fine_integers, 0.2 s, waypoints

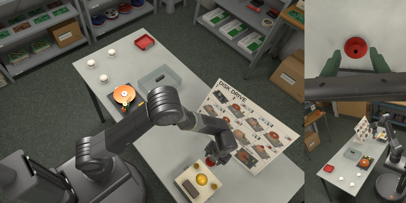R 522 -327 42, 0 0 -100, 17 -99 0, 54. Base. Camera 81 -389 1100, 33 41 -85, 79 -62 1
52197,-32688,4227,-31262,-2600,50,5440,0,0,0

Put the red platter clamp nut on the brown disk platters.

52073,-32737,2925,-31257,-2598,58,5440,-9,8,0
